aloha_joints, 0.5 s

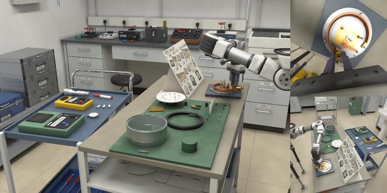R joints 5 108 97 109 75 79 -154, 485 -406 61, 0 1 -100, 69 -73 -1, 22. Torso joints 614. Base. Camera 342 1399 632, 34 -87 -35, -93 -36 -2
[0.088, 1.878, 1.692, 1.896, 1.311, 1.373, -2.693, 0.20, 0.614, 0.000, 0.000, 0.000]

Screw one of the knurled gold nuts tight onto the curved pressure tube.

[0.082, 1.841, 1.662, 1.901, 1.346, 1.409, -2.174, 0.00, 0.614, 0.000, 0.000, 0.000]
